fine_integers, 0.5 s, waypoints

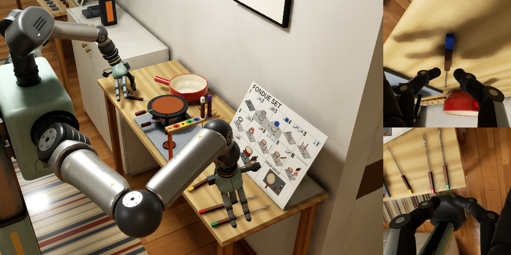R 485 -428 203, 25 24 -94, -17 -94 -28, 20, tips 0 -20 145, 23 98 133, 0 18 146, -23 103 129. L 552 512 53, 30 -35 -89, 71 70 -3, 20, tips 0 20 145, 23 -101 131, 0 -18 146, -23 -103 129. Base. Camera -68 -1207 1135, 39 71 -59, 87 -49 -1
48523,-42802,20254,-28410,2953,-3283,2010,0,-1978,14464,2303,9777,13338,0,1802,14631,-2303,10260,12912,55200,51170,5306,10325,24903,-2922,1963,0,1960,14504,2303,-10113,13056,0,-1773,14650,-2303,-10253,12919,0,0,0

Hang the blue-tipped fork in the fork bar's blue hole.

48525,-42789,20252,-28409,2955,-3279,2015,0,-2047,14456,2303,10238,12872,0,1811,14626,-2303,10285,12954,55424,50884,1745,10316,24917,-2921,1991,0,1949,14510,2303,-10281,12888,0,-1775,14691,-2303,-10276,12962,-1,-11,1
